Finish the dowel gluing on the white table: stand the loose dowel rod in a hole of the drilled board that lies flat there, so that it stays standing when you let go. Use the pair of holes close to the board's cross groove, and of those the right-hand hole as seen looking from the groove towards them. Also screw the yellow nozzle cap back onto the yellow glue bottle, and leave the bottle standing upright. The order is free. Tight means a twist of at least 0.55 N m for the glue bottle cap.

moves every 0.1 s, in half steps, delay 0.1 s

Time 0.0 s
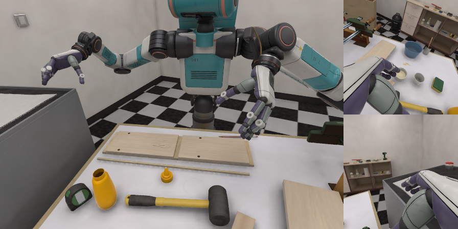C530 R399559414518566427416472454093t515490622i521603619m504605623r487605619l472601598e422580530 L529566353425566496473476593093t515510622i521397619m504395623r487394619l472398598e627574392

hold
R501494502e500506494 L501494502
R501484502e499512484 L501482502e490498503
R501470502e499508475 L501468502e485492504
R499458502e497496474 L501458502e485478504
R501446502e494486473 L501448502e484470502
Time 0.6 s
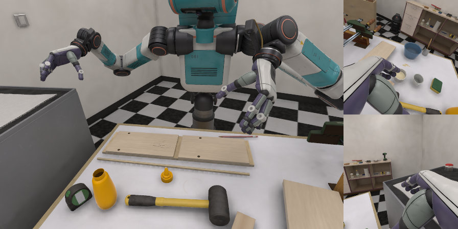C530 R399553414518566427416472454093t515490622i521603619m504605623r487605619l472601598e421581525 L529560353425566496473476593093t515510622i521397619m504395623r487394619l472398598e624571392

R502446499e493478475 L500446500e484466502
R500450500e496474480 L500450500e488466503
R500454500500500500500e498474484 L500454500e491466505
R500456500e500474485 L500456500498500501500e491468507
R500458500e500472485 L500458500e491468507
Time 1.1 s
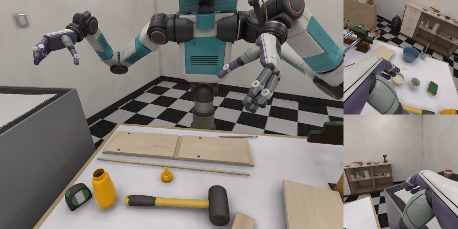C530 R399539414518566427416472454093t515490622i521603619m504605623r487605619l472601598e420574519 L529546353425566495473476593093t515510622i521397619m504395623r487394619l472398598e621561394

R500460500e502474487 L500462500e493468506
R500460500e502474485 L500460500e491468505
R500458500e501474483 L500458500e488468503
R500462500e503478480 L500462500e489472505
R500472500e510484483 L500474500502500499500e490478509
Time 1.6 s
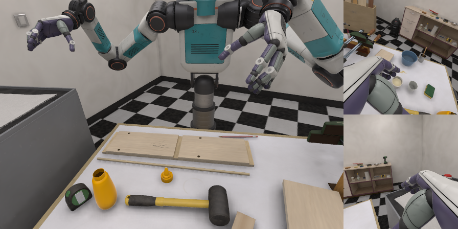C530 R399528414518566427416472454093t515490622i521603619m504605623r487605619l472601598e421567515 L529535353425566495473477593093t515510622i521397619m504395623r487394619l472398598e618553395

R500484500e512496482 L500486500e490492509
Re506504486 Le491502505
R500500500
hold
hold
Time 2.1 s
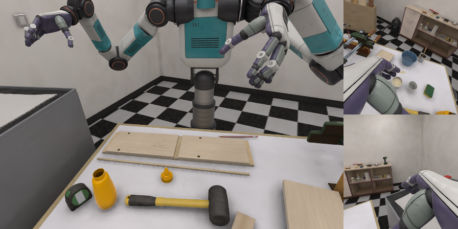C530 R399527414518566427416472454093t515490622i521603619m504605623r487605619l472601598e422567512 L529534353425567496473476593093t515510622i521397619m504395623r487394619l472398598e617552396

R502500499 L497504503499498498500
R508514483498506499500 L480536510504492491500t500496500i500503501m500504500r500504500l500502501
R515530466497514497500 L462570519507486481500t500493500i500506502m500507500r500507500l500505503
R518536460494518495500 L452584522508484477500t500490500i500509503m500510500r500510500l500507504
R518538460494518495500 L450586523510484476500t500489500i500510503m500511500r500510500l500506503e442518486
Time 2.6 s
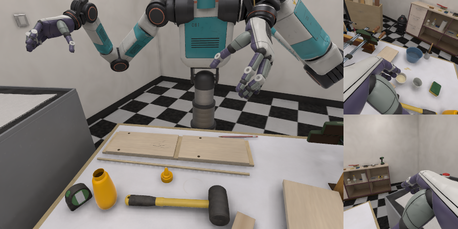C530 R401532408513564424412473462093t515490622i521603619m504605623r487605619l472602598e424570510 L523547356434575493463476590086t515503622i521402621m504402623r488402620l472403601e609556395

R520538461495516497500 L451586525510482476500t500494500i500501500m500501500r500506500l501504502e452496478
R520538461495516497500 L451586525508482477500t500489500i500505501m500503500r500506500l501505502e459476472
R521538463493518496500 L452586522508484477500t500501500i500502500r500501500l500501500e454468470
R521542465493518496500 L452588522510484476500t500499500i500505501m500505500r500503500l500502501e446468470
R521542465495518497500 L454588521510482476500t500500499i500503501m500505500r500502500l500502501e434472473
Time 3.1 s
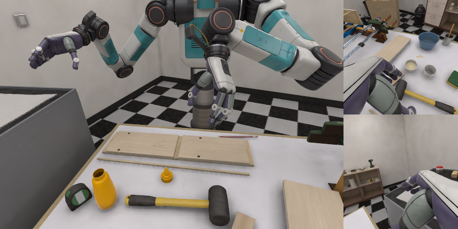C530 R406543397502559419406474478093t515490622i521603619m504605623r487605619l472602598e429577503 L510572362454588490444479580071t515495622i521410622m504408623r488409620l472408603e595551388

R521542465495518497500 L452586522510482476500t501486499i500510501e424480480
R522544467494518495500 L452586522510484476500t500501500i500501500m500501500l500499500e414496491
R522544469494518495500 L452586522510484476500t500502500i499500500m500501500l500501500e409512503
R524544468494518495500 L452588522510484476500i500496500e406508506
R523540471494516495500 L452588522510482476500e404512515
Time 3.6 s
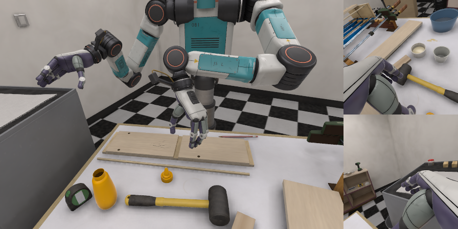C530 R412555388490555417403477496093t515490622i521603619m504605623r487605619l472602598e441587493 L498596368476597493427487568066t515493622i521413623m504412623r488411620l472411604e572550386

R513524482 L452586522508482479500e402522528
R505506494498502501500 L451588525508484479500l500502501
R501500502 L450586523508484477500
L454582520508484479500l500501500
L472550512505490488500l500498499
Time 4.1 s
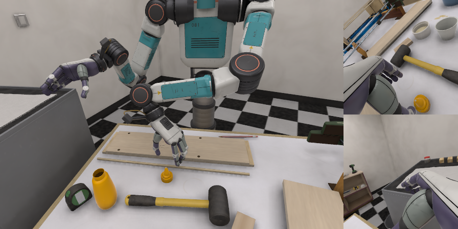C530 R414558385487554417402478501093t515490622i521603619m504605623r487605619l472602598e445590490 L485620374498600499416499554066t515493622i521412623m504412623r488411620l472413605e544557398

L493516504
L504500499500500500500l501500500
hold
Ll500502501
Ll499500500
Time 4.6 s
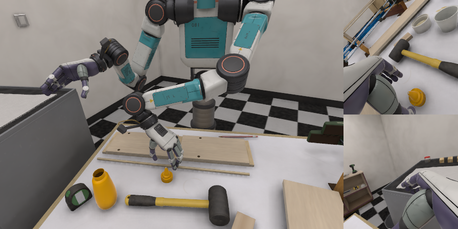C530 R414558385488554417402478500093t515490622i521603619m504605623r487605619l472602598e445590490 L484623375500600500415500553066t515493622i521412623m504412623r488411620l473412605e541557400

Ll499499500
R501498502 L500498500l500498499
L500498500
hold
Ll500501501
Ll500502501
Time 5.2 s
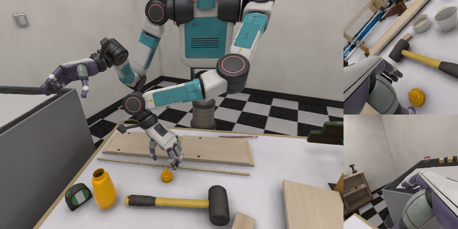C530 R414558386488554417402478500093t515490622i521603619m504605623r487605619l472602598e445590491 L484622374500600500415500553066t515493622i521412623m504412623r488411620l472411604e541557400

Ll500501501
L500510500l500499500
L502530499
L502542499
L502540499
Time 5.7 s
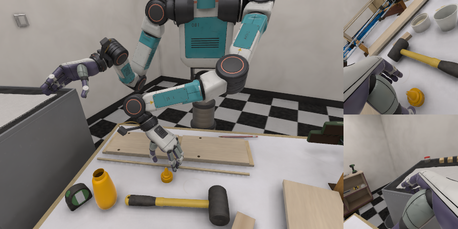C530 R414558386487554417402478500093t515490622i521603619m504605623r487605619l472602598e445590491 L485627374500600500415500553066t515493622i521412623m504412623r488411620l472411604e540559402

L500536500
L500534500
L501534502
L500532500e489504512
L501524502
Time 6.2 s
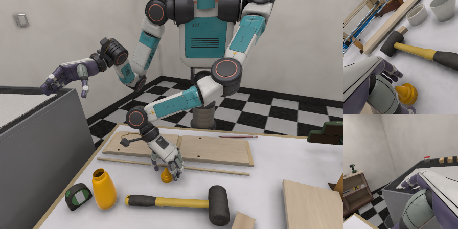C530 R414558386487554417402478500093t515490622i521603619m504605623r487605619l472602598e445590491 L485637374500600500415500553066t515493622i521412623m504412623r488411620l472411604e537562406

L500510500
hold
hold
Lt500498500i500503500m500503500r500503500l500503501
Lt500496500i500504500m500505500r500504500l500504501
Li500504500m500505500r500504500l500504501
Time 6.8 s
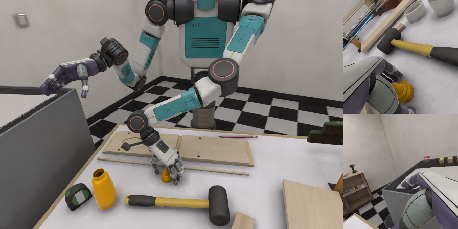C530 R414558386488554417402478500093t515490622i521603619m504605623r487605619l472602598e445590491 L485639374500600500415500553064t515492622i521414623m504414623r488413620l472412605e537562407

Lt500497500i500505500m500505500r500504500l500503501
Lt500497500i500505500m500505500r500504500l500501500
Li500505500m500505500r500505500l500501500
Lt499497500i500504500m500505500r500505500l500502501
Lt499497500i500505500m500505500r500505500l500499500
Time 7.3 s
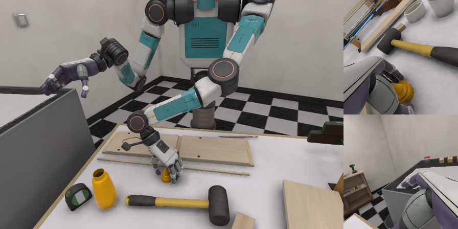C530 R414558386488554417402478500093t515490622i521603619m504605623r487605619l472602598e445590491 L485639374500600500415500553051t515487622i521421623m504422623r488419620l472416606e537562407

Lt500496500i500505500m500505500r500505500l500499500
Lt500496500i500505500m500505500r500505500l500503501
Li500506500m500505500r500505500
Lt500497500i500505500m500505500r500506500l500505501
Lt500501500i500506500m500501500r500506500l501505501
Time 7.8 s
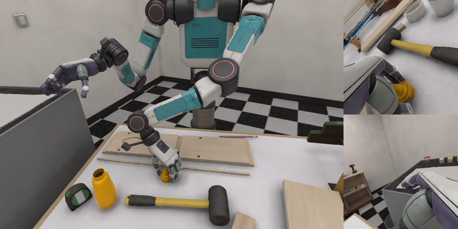C530 R414558386488554417402478500093t515490622i521603619m504605623r487605619l472602598e445590491 L485639374500600500415500553039t515483622i521429623m504429623r488427620l472419607e537562407

Lt500499500i500503500m500501500r500506500l501505501
Lt501490498i500505499m500503499r500506500l500507501
Lt502479495i500508498m500506498l500508500
Lt501481496l500509500
Lt501482496i499510498m500507498
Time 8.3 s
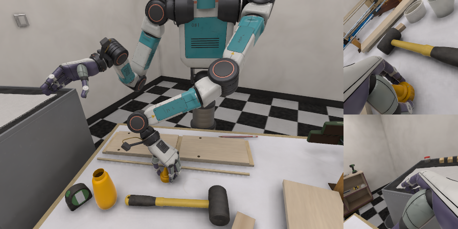C530 R414558386488554417402478500093t515490622i521603619m504605623r487605619l472602598e445590491 L485639374500600500415500553036t516481621i521431623m504430623r488436620l472430608e537562407

Li499511498m500508498r500501500l500504500
hold
Lt501482496i500512498
Lt501481496
hold
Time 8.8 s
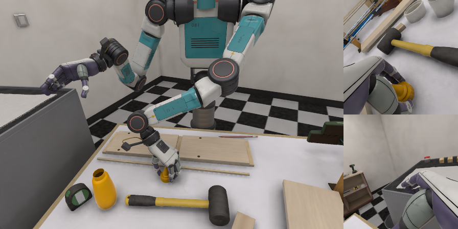C530 R414558386488554417402478500093t515490622i521603619m504605623r487605619l472602598e445590491 L485639374500600500415500553035t515481622i521431623m504430623r488437620l472435608e537562407

Lt501480495
Lm501508498
L499500502t501479494i499512497
hold
Lt502478494i499513497m500509497
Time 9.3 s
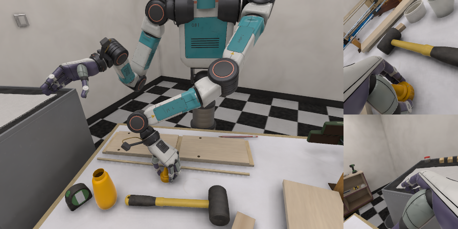C530 R414558386488554417402478500093t515490622i521603619m504605623r487605619l472602598e445590491 L485639374500600500415500553035t515481622i521431623m504430624r488437620l472435608e537562407

hold
hold
R508512491499506498500 L510472499t502477494i499514497m500510497
R516524483497512497500 L524442495
R521528479495514497500 L541430490i499515497
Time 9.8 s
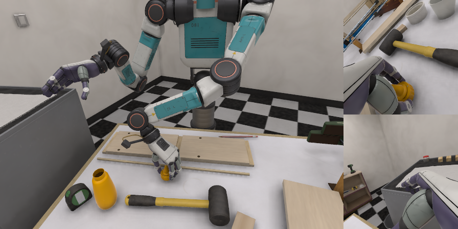C530 R415561384485553417402479505093t515490622i521603619m504605623r487605619l472602598e448592488 L487633374500600500415500553035t515481622i521431623m503430623r488437620l472435608e542561403

R522528481495514497500 L551432489t502476493
R520530482495512497500 L561436489e574480454
R520530482497512497500 L571436486e579472455
R524536481495516497500 L577436484e580458452
R529546477494520495500e538512479 L577436484e575442451
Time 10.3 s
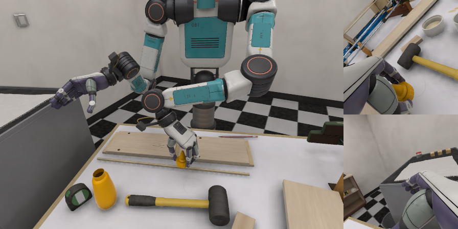C530 R420570378475550417403482519093t515490622i521603619m504605623r487605619l472602598e461596482 L504616370499600499415500553035t515480622i520431623m503430623r488437620l472435608e562554390

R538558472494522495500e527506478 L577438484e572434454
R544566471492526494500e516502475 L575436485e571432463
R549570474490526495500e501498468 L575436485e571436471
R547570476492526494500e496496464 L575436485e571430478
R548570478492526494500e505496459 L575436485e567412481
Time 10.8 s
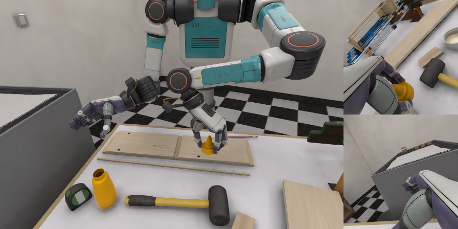C530 R431587371458546421410489542093t515490622i521603619m504605623r487605619l472602598e465597474 L524599366499600499415500553035t515480622i520431623m503430623r488437620l472435608e582537381

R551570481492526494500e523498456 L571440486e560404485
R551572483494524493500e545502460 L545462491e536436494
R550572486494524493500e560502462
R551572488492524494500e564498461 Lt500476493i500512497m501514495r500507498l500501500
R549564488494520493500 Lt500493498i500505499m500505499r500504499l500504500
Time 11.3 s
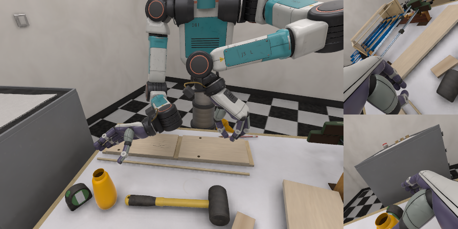C530 R445607367442542430422497563093t515490622i521603619m504605623r487605619l472602598e477597463 L534591364500600500415500553001t517458616i520445620m504440620r488438619l472435608e591523379

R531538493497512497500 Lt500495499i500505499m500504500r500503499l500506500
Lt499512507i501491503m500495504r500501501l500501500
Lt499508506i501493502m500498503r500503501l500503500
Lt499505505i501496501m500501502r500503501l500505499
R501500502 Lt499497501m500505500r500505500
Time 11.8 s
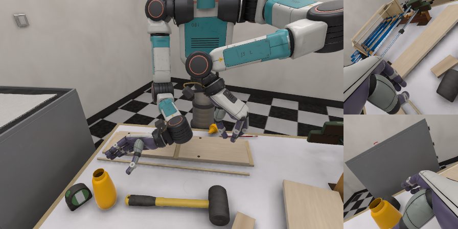C530 R448612366439542433426499567093t515490622i521603619m504605623r487605619l472602598e481596460 L534591364500600500415500553010t515465622i521440622m504441623r488443620l472441608e590523379

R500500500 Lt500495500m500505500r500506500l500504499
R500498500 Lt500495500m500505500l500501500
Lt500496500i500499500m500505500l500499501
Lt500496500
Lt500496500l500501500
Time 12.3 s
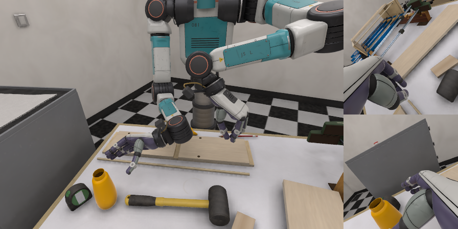C530 R449612366439542433425499567093t515490622i521603619m504605623r487605619l472602598e481596460 L534591364500600500415500553000t515458622i521440622m504449623r488449620l472444607e590523379

Lt500499501i500497501
Lt499511503i499487502m500503498r500502498l501502500
Lt499528504i497474501m501512484r502512489l505508497
Lt500539502i496464497m502514474r503519474l509518486
Lt501537499i495473496m502510469r503516468l509520472
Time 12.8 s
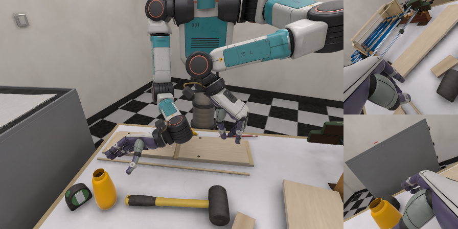C530 R448612366439542433425499567093t515490622i521603619m504605623r487605619l472602598e481596460 L534591364500600500415500553029t515481626i519415623m505460609r490461608l477454603e590523379

Lt501527496i497482495r502508473l505513468
Lt500516497l502505477
Lt499509498m500500496r500500495
Lt502504499r500500496l501500497
L500498500500524500500t500498499i500502501e506472498
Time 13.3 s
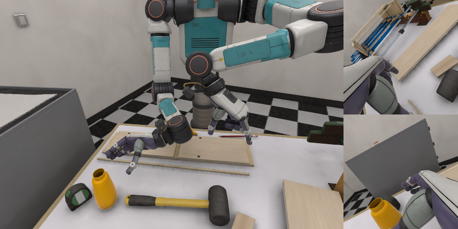C530 R449612366439542433425499567093t515490622i521603619m504605623r487605619l472602598e481596460 L534591364500600500415500553065t515510623i516397618m506464587r491469581l482468571e590523379

L500500500500568500500t500493499i500506502r500500497e529448500
L501498502500598500500t499490500i500509503
L501498504500608500500t499489500i499508502
L501498502501608502500t499490500i499506502
L500498500501608502500t500496499i500506501
